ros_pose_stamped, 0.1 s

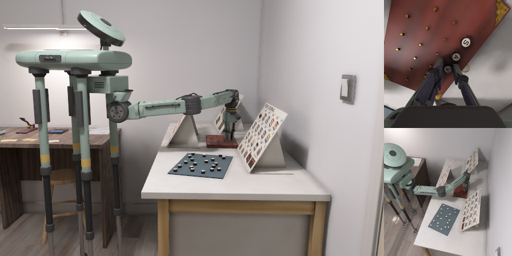R 727 411 46, 0 0 -100, 71 71 0, 21. Base. Camera 1022 -1515 462, -26 95 -19, 96 27 1
pose: {position: {x: 0.7269, y: 0.4111, z: 0.0458}, orientation: {x: 0.383, y: 0.924, z: -0.001, w: 0.002}}
gripper: {position: 0.0214}
base: {forward: 0.0000, left: 0.0000, turn_left: 0.000}

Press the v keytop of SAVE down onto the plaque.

pose: {position: {x: 0.7270, y: 0.4111, z: 0.0558}, orientation: {x: 0.383, y: 0.924, z: 0.002, w: -0.001}}
gripper: {position: 0.0084}
